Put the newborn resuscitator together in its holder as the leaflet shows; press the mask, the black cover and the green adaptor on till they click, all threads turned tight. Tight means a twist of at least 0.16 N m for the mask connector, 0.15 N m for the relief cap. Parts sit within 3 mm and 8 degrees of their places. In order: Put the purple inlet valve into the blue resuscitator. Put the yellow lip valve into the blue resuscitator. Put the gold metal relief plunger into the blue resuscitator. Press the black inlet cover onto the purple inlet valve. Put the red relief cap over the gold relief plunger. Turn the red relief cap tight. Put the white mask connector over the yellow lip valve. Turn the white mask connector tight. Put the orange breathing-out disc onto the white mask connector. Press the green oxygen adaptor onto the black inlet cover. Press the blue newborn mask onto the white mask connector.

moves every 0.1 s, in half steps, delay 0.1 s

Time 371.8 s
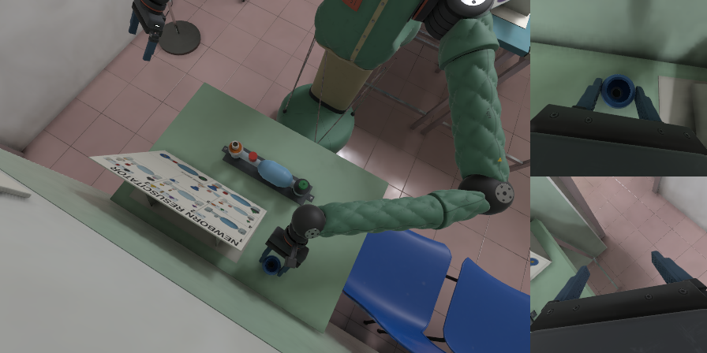C572 R408664409447579469450500587110e432667543 L518698239460573445419500558057e664654292

L502496502498500500490
L502498502498500500490
L504498499500500500500
hold
hold
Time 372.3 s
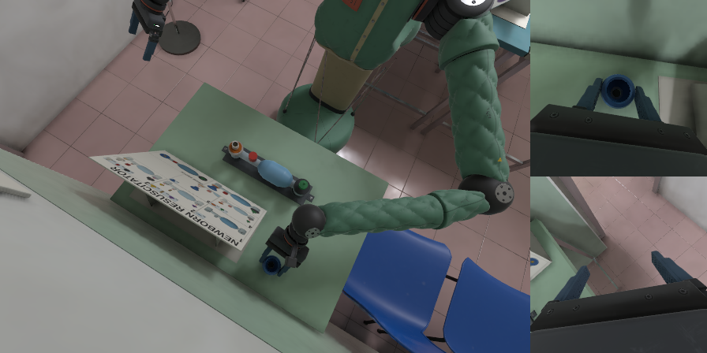C572 R408664409447579469450500587110e432667543 L518698239460573445419500558056e664654292

hold
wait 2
L502482502
L501462504e487482495
L502438508500502500500
L504420516500504500500
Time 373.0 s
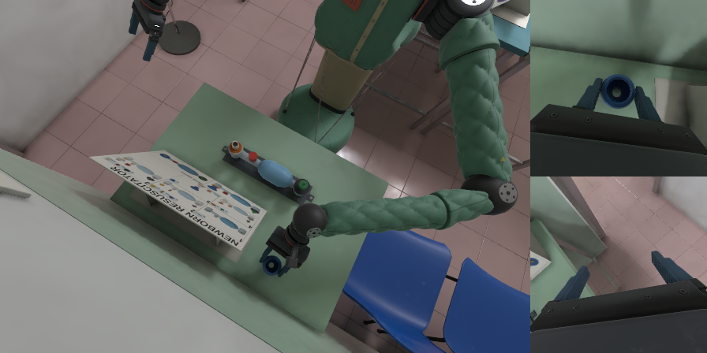C572 R408664409447579469450500587110e432667543 L518691240460573445419500559056e665651291

L505408530500506500500
L503412549500510500500
L505426567500512500500e507468496
L507444583502514500500
L505462595502512500500
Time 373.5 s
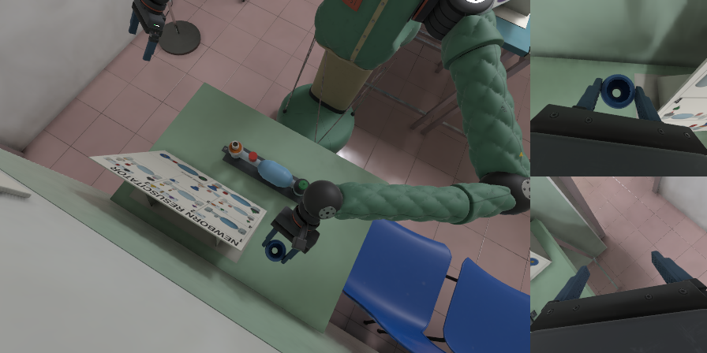C572 R408664409447579469450500587110e432667543 L518670255455573449425500566056e669642290

L505478603500512500500
L506488605500512500500
L505492603502510500500e500504500
L505496603502510500500e496504499
L504494606500510500500e491506498
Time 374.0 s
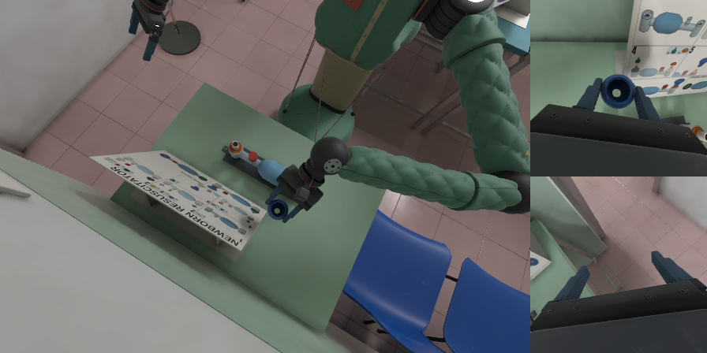C572 R408664409447579469450500587110e433667543 L519667283450573454432500573056e671641290

L499494605500512500500e483508498
L492492607500512500500e469504497
L480494601502512500500e454502494
L467492598502512500500e437504494
L453490591500512500500e421508495
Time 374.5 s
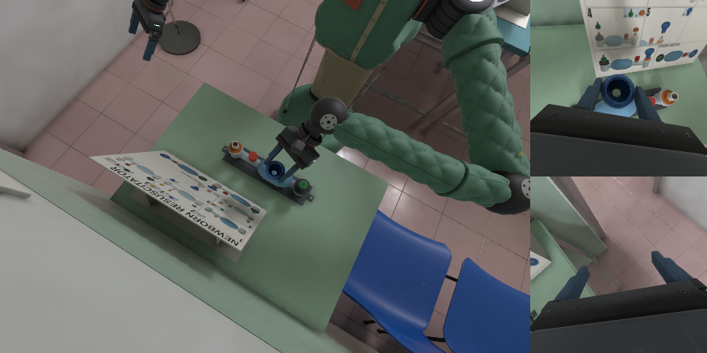C572 R408664409447579469450500587110e432668543 L515666311446574460440500580056e662642289

L441486581500512500500e411504498
L429488574500514500500e405502499
L423486559500512502500e404498503
L421492549500510502500e403502508
L428498537500506500500
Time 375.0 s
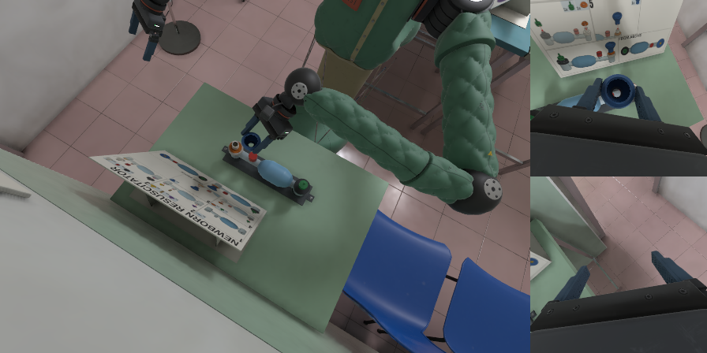C572 R408664409447579469450500587110e432668542 L493663330441574466450500587056e637641290

L448516524500504500500
L469534515
L489538507500502502500
L500530502
L504514499
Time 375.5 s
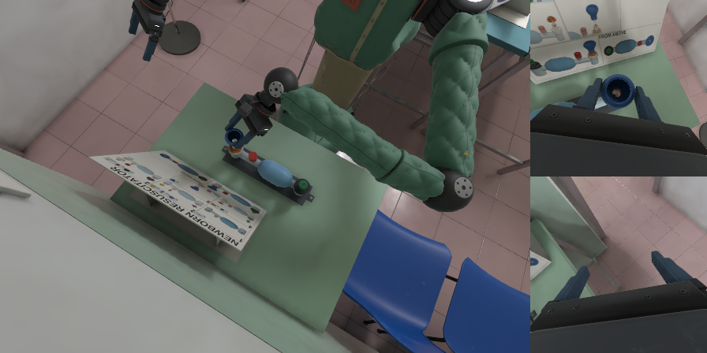C572 R408664409447579469450500587110e432668542 L487671332441574467451500587056e629647292

hold
L502498502
hold
hold
hold
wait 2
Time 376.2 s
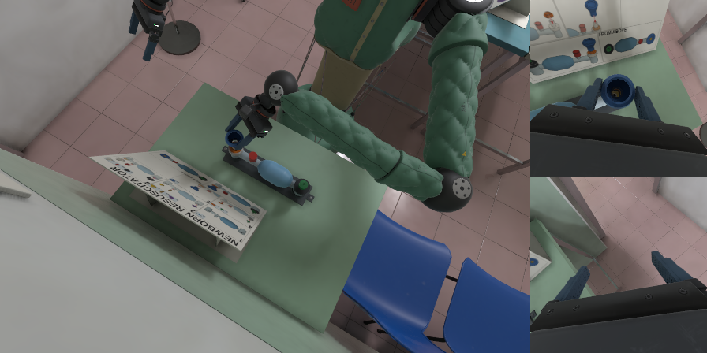C572 R408664409447579469450500587110e432668542 L487672332441573467451500587056e629647292

L502498500502500498500
L498500498504500491500
L495500497507500486500
L497502497509500486500
L499502496509500486500e476486503
L500500500506500488500
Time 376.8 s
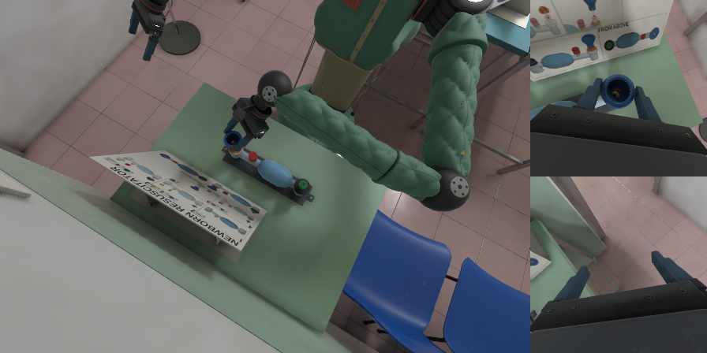C572 R408664409447579469450500587110e432667542 L485673331449581472451500587056e625644292

L502498502
L507500503
L509498502
L507498503499500504500
L505500503496500509500
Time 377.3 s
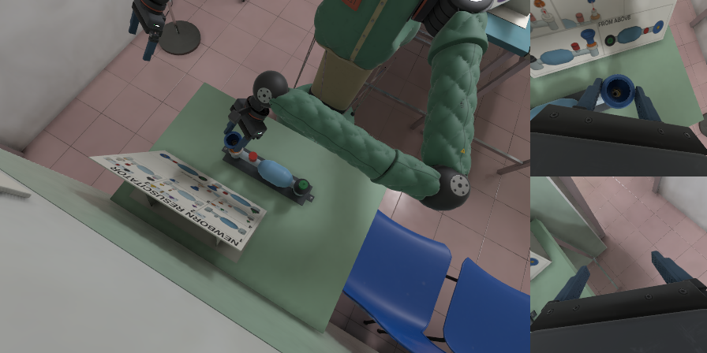C572 R408664409447579469450500587110e432667542 L486674332451582473451500587056e625644292

L505500503492500512500
L505500503491500514500
L507500503493500514500
L506504501494500512500
L504506501495500507500
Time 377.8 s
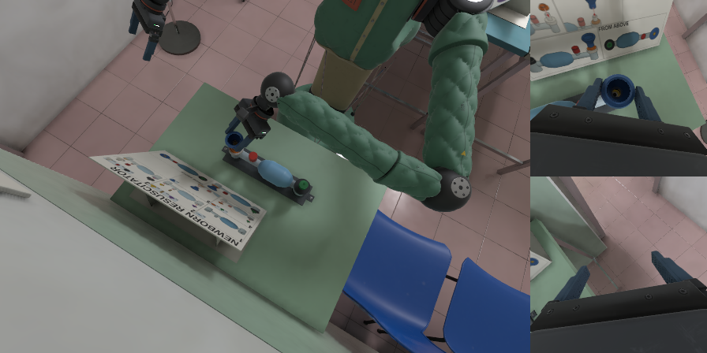C572 R408664409447579469450500587110e432667542 L487674332442575468451500587056e629648292

L502508502
L502504500
L502500500
hold
hold
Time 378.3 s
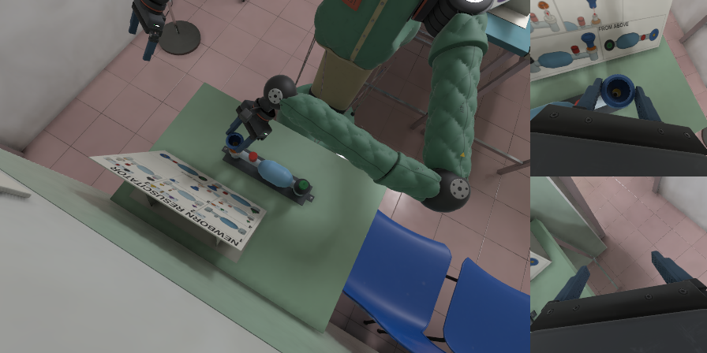C572 R408664409447579469450500587110e432667542 L487676332441573467451500587056e630649292

L502502502
L502508502
L502512500
L502516500
L502520500
L502522500
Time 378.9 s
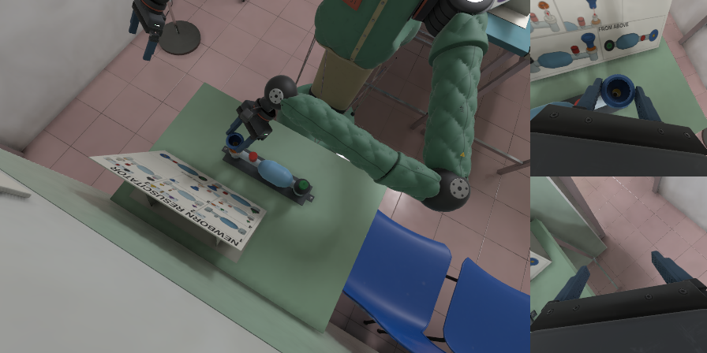C572 R408664409447579469450500587110e432668542 L487677332440572466451500587057e630650292

hold
L502516500
L502508500
L502502500
L502498500
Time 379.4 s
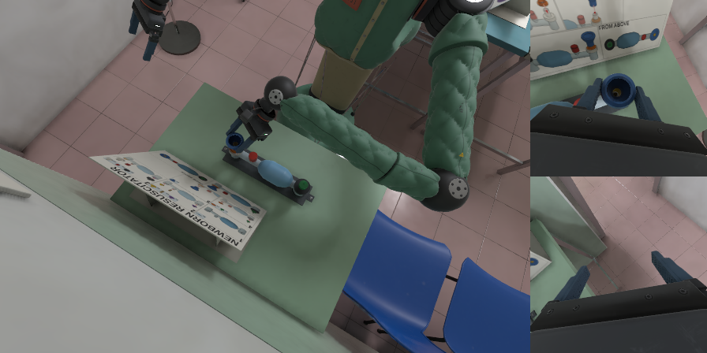C572 R408664409447579469450500587110e432668542 L487677332441573466451500587056e630650292

L502494500
hold
hold
hold
L504494501500502500513
hold
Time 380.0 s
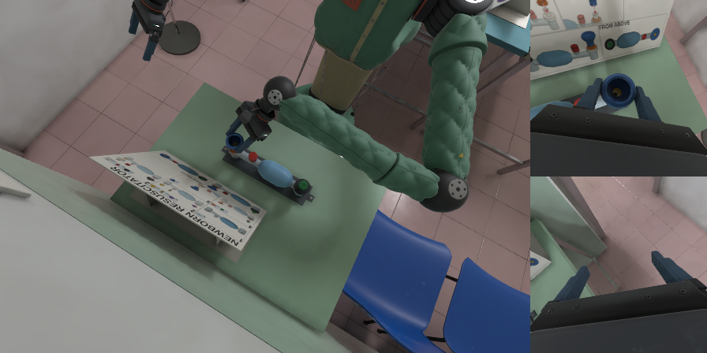C572 R408664409447579469450500587110e432667542 L487677332441574467451500587056e630650292

L502496502498500500500
hold
L502488502e494492499
L502472502e493482497
L507448503e491474498
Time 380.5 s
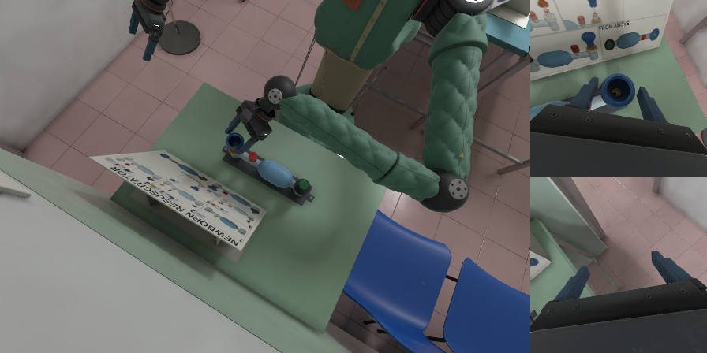C572 R408664409447579469450500587110e432667542 L487676332441573466451500587069e630647292

L514424507e497462495
L530412516
L551410527
L563418535
L563428535
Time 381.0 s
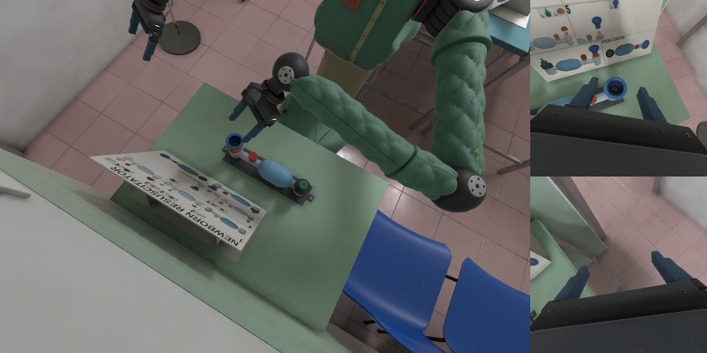C572 R408664409447579469450500587110e432667542 L494655337441573466451500587069e633636290

L551444527
L535462521e510476498
L521478512
L509490504
hold
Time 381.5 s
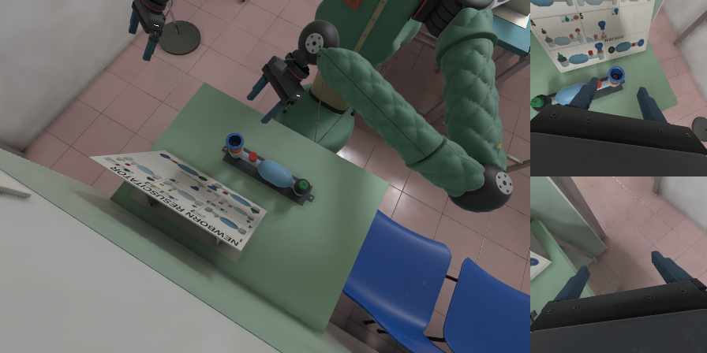C572 R408664409447579469450500587110e433667543 L504644342441573466451500587069e637630289

hold
L504496501
hold
hold
hold
hold
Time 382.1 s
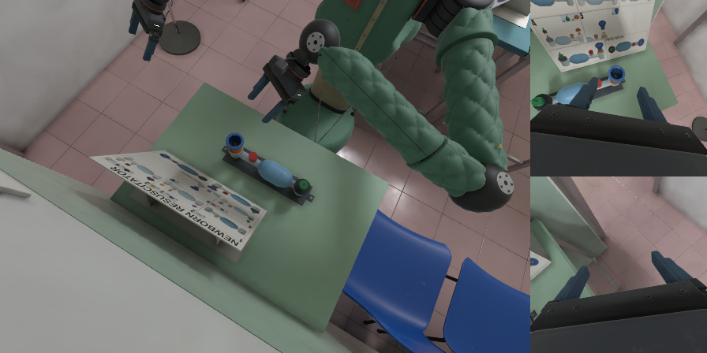C572 R408664409447579469450500587110e433667543 L504644342441573466451500587069e637630289

hold
hold
hold
hold
hold
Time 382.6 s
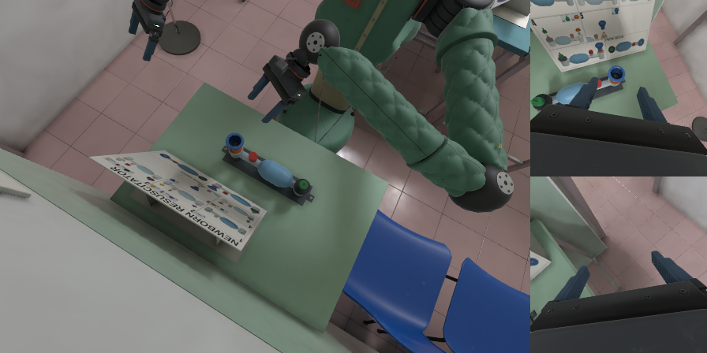C572 R408664409447579469450500587110e433667543 L504644342441573466451500587069e637630289

done
